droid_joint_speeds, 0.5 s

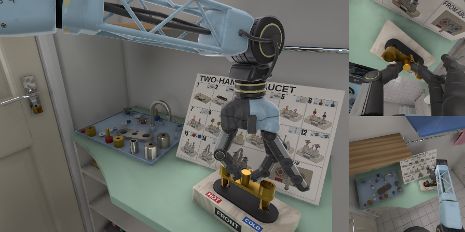R joints 12 19 -14 84 -2 78 40, 653 -283 940, -5 -10 -99, 42 -91 7, 15, tips 0 -21 175, 30 95 176, 0 17 177, -30 105 172. Torso joints 172. Camera 249 -393 1250, 72 56 -40, 61 -79 -1

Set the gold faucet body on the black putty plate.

[0.00, 0.01, 0.00, 0.04, 0.00, -0.04, 0.01, 1.00, 0.000, 0.000, 0.000, 0.000, 0.000, 0.000, 0.000, 0.000, 0.000, 0.000, 0.000, 0.000, 0.000]
